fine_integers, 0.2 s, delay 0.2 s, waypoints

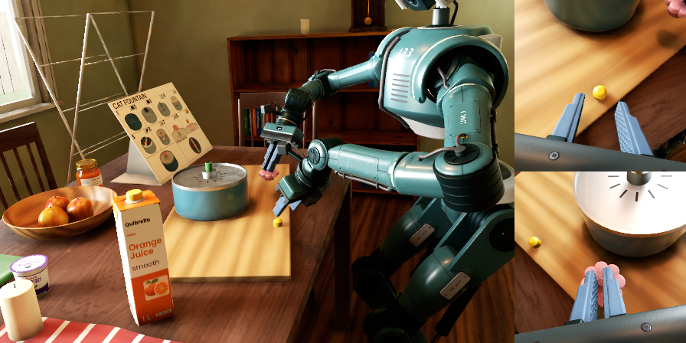R 454 -26 857, 41 50 -77, 77 -64 0, 9. L 406 182 824, 42 -49 -77, -76 -65 0, 39. Base. Camera 386 1183 1262, 8 -94 -33, -100 -6 -5
45402,-2556,85654,-24473,-11567,-8928,851,40577,18210,82435,24624,-11382,8980,3890,0,0,0

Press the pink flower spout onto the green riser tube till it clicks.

48463,-2420,90354,-24464,-11574,-8959,0,40577,18219,82460,24623,-11380,8981,3890,-39,-78,8
